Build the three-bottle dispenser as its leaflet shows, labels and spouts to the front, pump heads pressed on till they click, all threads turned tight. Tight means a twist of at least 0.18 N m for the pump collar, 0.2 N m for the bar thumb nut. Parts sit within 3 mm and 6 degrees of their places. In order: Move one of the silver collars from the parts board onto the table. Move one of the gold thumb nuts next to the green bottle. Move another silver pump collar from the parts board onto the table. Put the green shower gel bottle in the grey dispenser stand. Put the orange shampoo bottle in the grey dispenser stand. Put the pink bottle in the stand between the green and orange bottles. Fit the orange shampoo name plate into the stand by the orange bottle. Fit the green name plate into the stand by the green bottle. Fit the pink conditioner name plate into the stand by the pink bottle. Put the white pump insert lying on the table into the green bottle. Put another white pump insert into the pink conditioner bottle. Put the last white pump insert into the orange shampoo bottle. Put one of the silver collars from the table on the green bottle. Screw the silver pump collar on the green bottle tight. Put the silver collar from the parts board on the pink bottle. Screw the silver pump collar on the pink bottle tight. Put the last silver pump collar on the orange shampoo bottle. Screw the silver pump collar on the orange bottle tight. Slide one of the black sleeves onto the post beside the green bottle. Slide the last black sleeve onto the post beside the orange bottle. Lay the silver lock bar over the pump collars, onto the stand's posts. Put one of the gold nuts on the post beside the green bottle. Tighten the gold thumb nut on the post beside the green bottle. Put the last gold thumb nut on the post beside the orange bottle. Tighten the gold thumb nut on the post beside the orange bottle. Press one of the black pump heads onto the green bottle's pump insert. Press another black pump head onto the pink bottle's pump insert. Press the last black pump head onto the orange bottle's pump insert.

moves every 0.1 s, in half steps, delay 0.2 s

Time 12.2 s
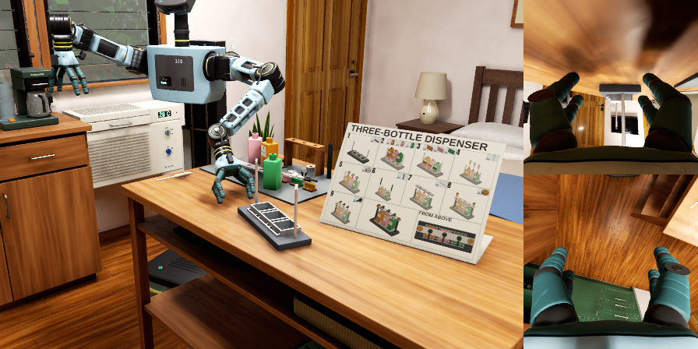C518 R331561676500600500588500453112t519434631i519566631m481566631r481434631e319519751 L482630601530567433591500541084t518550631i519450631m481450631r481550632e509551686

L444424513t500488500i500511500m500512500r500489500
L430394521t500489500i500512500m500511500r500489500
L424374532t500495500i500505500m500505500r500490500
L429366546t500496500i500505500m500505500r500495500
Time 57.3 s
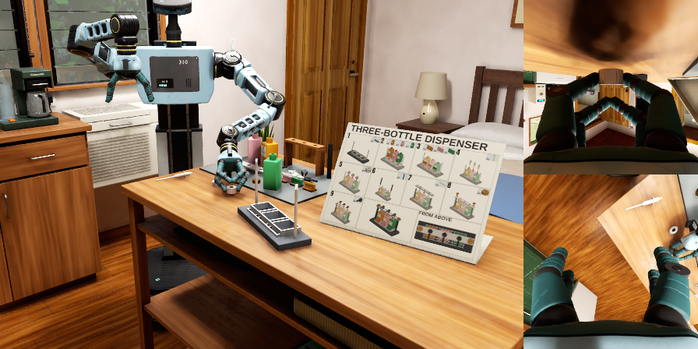C518 R396561636500600500599500514112t519434631i519566631m481566631r481434631e343520690 L477627616511550414599500513025t519521631i519480631m481494626r481506626e511582727

L497512504502500499500
L497512504
L496512502
L498510501
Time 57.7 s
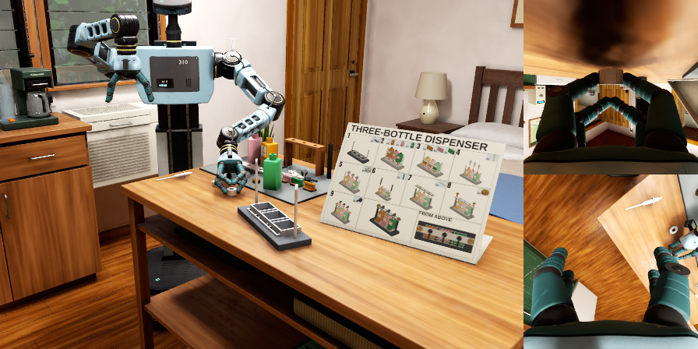C518 R396561636500600500599500514112t519434631i519566631m481566631r481434631e343520690 L477629616511551415599500513025t519521631i519480631m481494626r481506627e511583727

L499508503
L499506503
L499498503
hold
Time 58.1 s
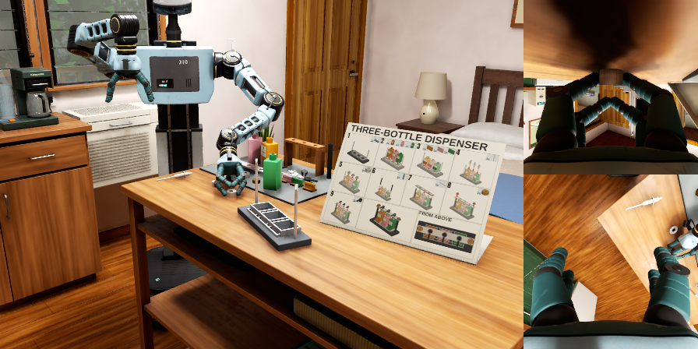C518 R396561636500600500599500514112t519434631i519566631m481566631r481434631e343520690 L477631616511551415599500513025t519521631i519480631m481494626r481506627e510583726

hold
hold
hold
hold
